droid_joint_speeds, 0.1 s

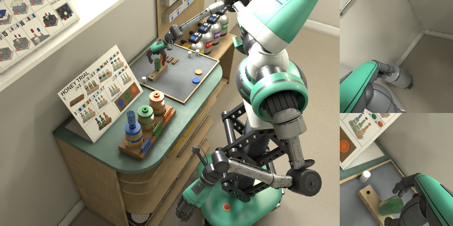R joints 96 89 -118 107 51 -38 52, 456 -451 903, 0 0 -100, 97 -23 0, 51, tips 15 13 124, 24 80 126, 6 80 125, -10 40 66, -21 39 60. L joints -24 41 34 132 29 -86 38, 350 454 970, -1 1 -100, -82 -57 0, 96, tips 15 12 123, 21 -106 124, 4 -106 125, -12 -107 122, -28 -104 102. Torso joints 321. Base. Camera 448 1001 2083, -3 -67 -74, -100 5 -1

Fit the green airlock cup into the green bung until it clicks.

[0.00, 0.00, 0.00, 0.00, 0.00, 0.00, 0.00, 0.46, 0.000, 0.000, 0.000, 0.000, 0.000, 0.000, 0.000, 0.000, 0.000, 0.000, 0.000, 0.000, 0.000, 0.000, 0.000, 0.00, 0.00, 0.00, 0.00, 0.00, 0.00, 0.00, 0.00, 0.000, 0.000, 0.000, 0.000, 0.000, 0.000, 0.000, 0.000, 0.000, 0.000, 0.000, 0.000, 0.000, 0.000, 0.000, 0.000, 0.000, 0.000, 0.00]
